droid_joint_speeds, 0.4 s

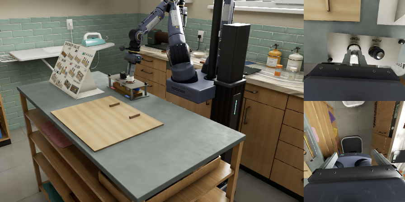R joints -42 10 -3 90 -15 92 39, 348 -81 366, 0 0 -100, 0 -100 0, 110. L joints -45 50 -109 132 48 44 -3, 256 408 127, 2 20 -98, 100 -7 0, 21. Torso joints 562. Base. Camera -947 1272 563, 70 -60 -38, -65 -76 1

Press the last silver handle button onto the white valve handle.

[0.00, 0.01, 0.00, -0.01, 0.00, 0.00, 0.00, 0.00, 0.07, -0.03, 0.11, 0.02, 0.06, -0.10, -0.03, 0.90, -0.001, 0.000, 0.000, 0.000]
